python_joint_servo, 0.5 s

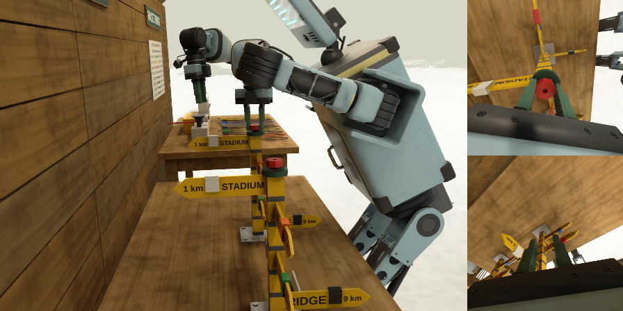R joints 138 27 -88 78 112 -106 -103, 533 -145 458, -8 5 -100, -38 -92 -2, 28. L joints 138 15 -88 112 112 -90 -15, 359 1 381, -1 0 -100, -93 37 1, 33. Torso joints 408. Base. Camera 461 1353 610, -2 -97 -23, -100 3 -4
right.servo_j([2.413, 0.466, -1.536, 1.354, 1.962, -1.842, -1.789])
right.gripper.move(0.028)
left.servo_j([2.401, 0.265, -1.529, 1.948, 1.959, -1.565, -0.257])
left.gripper.move(0.033)
torso.move(0.408)
base.move(0.000, 0.000, 0.000)

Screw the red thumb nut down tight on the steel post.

right.servo_j([2.409, 0.466, -1.538, 1.355, 1.961, -1.840, -1.790])
left.servo_j([2.291, 0.251, -1.426, 1.946, 1.893, -1.672, -1.257])
left.gripper.move(0.029)
torso.move(0.409)
